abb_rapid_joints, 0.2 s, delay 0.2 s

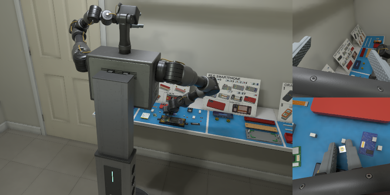R joints 61 36 -121 99 7 -42 -89, 525 -176 17, 61 28 -74, 42 -91 0, 18. L joints 104 35 -38 137 -64 -14 -62, 406 28 735, 46 -88 -7, -82 -39 -42, 110. Torso joints 862. Base. Camera -1124 -441 1033, 85 23 -47, 28 -96 3
T_ROB_R: MoveAbsJ [61.2,36.1,-121.2,98.5,6.5,-42.2,-88.6], vmax, fine, tool0;
T_ROB_R: g_MoveTo 18.3;
T_ROB_L: MoveAbsJ [104.0,34.5,-38.2,137.1,-64.4,-13.9,-62.2], vmax, fine, tool0;
T_ROB_L: g_MoveTo 110.0;
Set_torso [862.3];
Set_base [0.0,0.0,0.0];

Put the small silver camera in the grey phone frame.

T_ROB_R: MoveAbsJ [61.8,36.5,-121.0,99.6,5.8,-42.6,-88.3], vmax, fine, tool0;
T_ROB_R: g_MoveTo 9.4;
